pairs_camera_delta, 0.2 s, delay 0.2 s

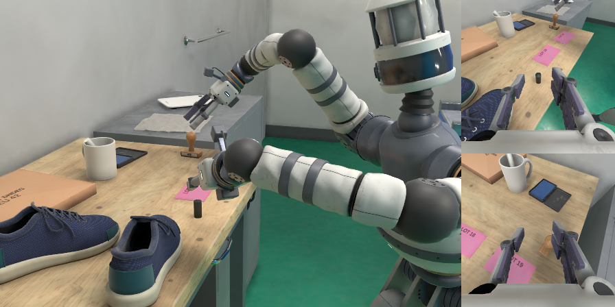R -104 -95 1397, -72 69 9, -21 -34 92, 52. L -48 59 979, -31 21 93, 94 -10 33, 50. Camera 1376, 0 -95 -32

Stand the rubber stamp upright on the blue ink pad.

R: position x=+12 y=-6 z=+20 rotation rx=-1.6 ry=+11.7 rz=+5.5 | L: position x=+0 y=+0 z=+0 rotation rx=+0.0 ry=+0.0 rz=-0.1
